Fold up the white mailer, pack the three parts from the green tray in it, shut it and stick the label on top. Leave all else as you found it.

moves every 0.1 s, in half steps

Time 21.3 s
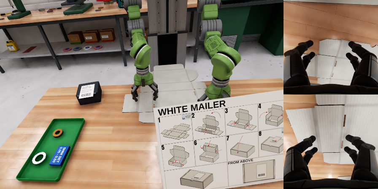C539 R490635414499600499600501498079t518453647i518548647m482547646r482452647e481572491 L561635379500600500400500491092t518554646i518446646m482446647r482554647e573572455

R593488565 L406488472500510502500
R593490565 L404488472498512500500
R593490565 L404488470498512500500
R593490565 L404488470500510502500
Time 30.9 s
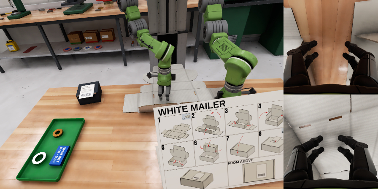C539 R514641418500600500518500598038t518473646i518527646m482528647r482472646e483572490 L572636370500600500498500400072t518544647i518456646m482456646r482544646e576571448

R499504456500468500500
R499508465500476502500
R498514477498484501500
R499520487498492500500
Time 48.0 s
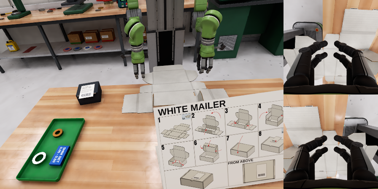C539 R482621444500600500502500600017t518483647i518516646m482516647r482484646e478565521 L569621443500600500499500400016t519516647i518484647m482483647r482516646e579578518

R500478502e500478500 L500478502e500478500
R501460504e500462500 L500460506e500462500
R501452504e500456500 L500452506e500456500
R500452502e500456500 L500454502e500456500
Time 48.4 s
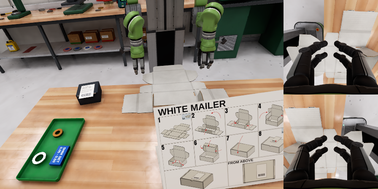C539 R482613445500600500502500600017t518483647i518516646m482516647r482484646e478558521 L569613444500600499499499400016t519516647i518484647m482483647r482516646e579571517

R500460500e500458500 L500460500e500458500
R500476500e500472500 L500476500e500472500
L500492500
hold
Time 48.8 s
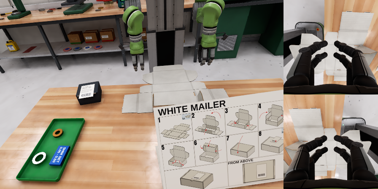C539 R482609444500600500502500600017t518483647i518516646m482516647r482484646e478552521 L569609443500600499499499400016t519516647i518484647m482483647r482516646e579565518

hold
R500498502
hold
R492516498 L509514498
R477548492 L525548490
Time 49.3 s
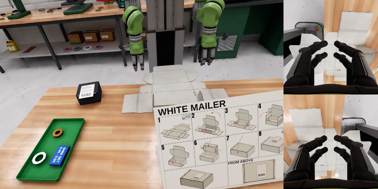C539 R481610444500600500502500600017t518483647i518516646m482516647r482484646e479553521 L569610443500600499499499400016t519516647i518484647m482483647r482516646e579566517

R466574487 L539574483
R462584486 L544582480500502500500
R464582489 L541580484
R468578494498502500500 L535578490
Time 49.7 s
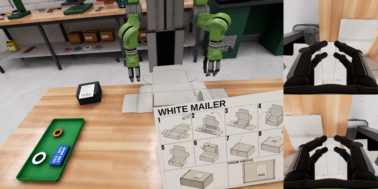C539 R474627441500600501502499600017t518483647i518516646m482516647r482484646e479559518 L578626439500600500498500400016t519516647i518484647m482483647r482516646e578570516

R477572502 L529572499
R483564510 L520566509
R492554515 L509556513
R504540509 L498540510
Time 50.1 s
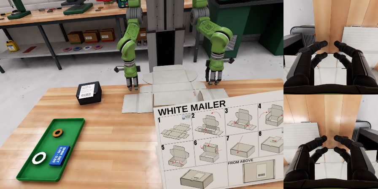C539 R470641442501600501503499600017t518483647i518516646m482516647r482484646e480563517 L582641440500600500498500400016t519516647i518484647m482483647r482516646e577572516

R512524503 L490526506
R514510501 L487512503500500500500
R514502501 L485502500
R514502501 L484502500
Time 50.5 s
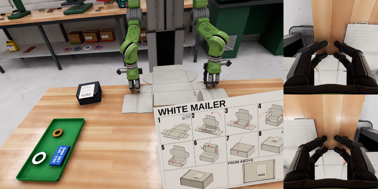C539 R472644443500600500502500600017t518484646i518516646m482516646r482484646e479564517 L580644440500600500498500400016t519516647i518484647m482483646r482516646e577573517

R514502501500500500500 L485500500t499501500i500499500
R514498501 L487498503t500501500
R514492501 L485492502
R516482502 L485482502
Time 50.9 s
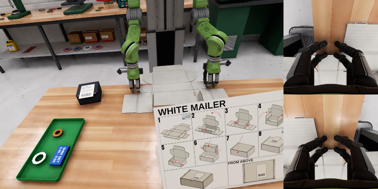C539 R472643442498600500502500600017t518483647i518516646m482516646r482484646e479564517 L580644440502600500498500400017t519517647i518483647m482483646r482516646e577573517

R518474502 L483472502r500501500
R522466503r500500501 L478466505
R530462503m500501501 L470462505
R538460503 L460460504r500501501
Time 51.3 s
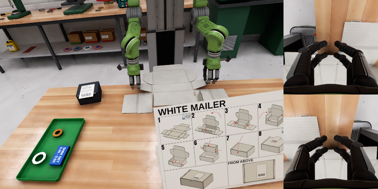C539 R474636442498600499502501600017t518483647i518516646m482516646r482484646e479562519 L578636440502600499498499400018t519517647i518483647m482484646r482517646e578572517

R550464504r500499501 L450464504m500500501
R561474503 L439474505
R567486502 L433486504
R574506502 L427506504m500499502
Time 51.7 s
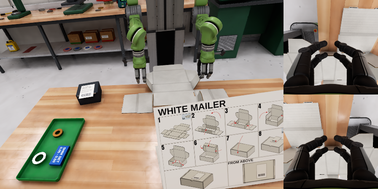C539 R485627442500600498502502600017t518483647i518516646m482516646r482484646e478560519 L568627440500600498498498400018t519517647i518483647m482484645r482516646e579570516

R572524502 L429522505
R564516493 L437514497
R554518497 L444518500
R549532502e502502482 L451532504
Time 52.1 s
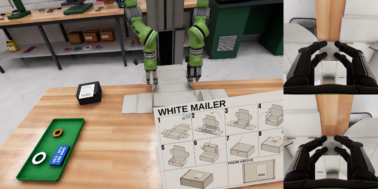C539 R499632442499600500502500600017t518483647i518516646m482517647r482483647e478562516 L554632440501600500498500400018t519517647i518483647m482483648r482517647e579572513

R538540503 L462540505r500499500
R524536502m500500499r500500499 L476536504
R514530501 L485530500
R510528502m500499499 L489528501
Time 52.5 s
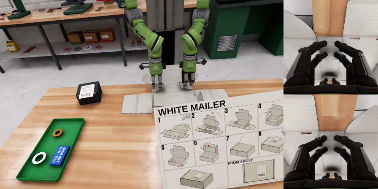C539 R505640442500600500502500600017t518483647i518516646m482517647r482483647e479563513 L548640441500600500498500400018t519517647i518483647m482484647r482517647e578573511

R508524502 L494522500m500500499
R504512501 L497512503
Rm500500501r500499501 Lr500501500
hold
